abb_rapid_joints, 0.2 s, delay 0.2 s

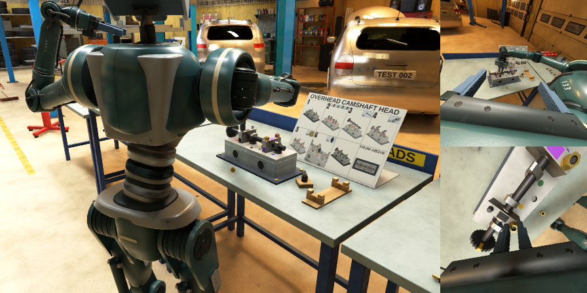R joints 78 10 -79 63 -104 93 116, 556 -43 156, 0 0 -100, -91 -42 0, 16. L joints 17 66 61 132 -47 88 7, 239 270 531, 55 -77 -31, -81 -58 0, 110. Torso joints 487. Base. Camera -661 -530 554, 84 41 -35, 43 -90 -1
T_ROB_R: MoveAbsJ [78.4,10.0,-78.6,62.6,-104.3,93.0,116.3], vmax, fine, tool0;
T_ROB_R: g_MoveTo 16.1;
T_ROB_L: MoveAbsJ [16.5,66.4,61.1,132.3,-47.5,87.7,7.4], vmax, fine, tool0;
T_ROB_L: g_MoveTo 110.0;
Set_torso [487.1];
Set_base [0.0,0.0,0.0];

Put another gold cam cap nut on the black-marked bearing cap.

T_ROB_R: MoveAbsJ [77.2,9.5,-76.2,62.4,-106.4,94.3,158.0], vmax, fine, tool0;
T_ROB_R: g_MoveTo 31.1;
T_ROB_L: MoveAbsJ [16.5,66.3,61.1,132.3,-47.5,87.8,7.4], vmax, fine, tool0;
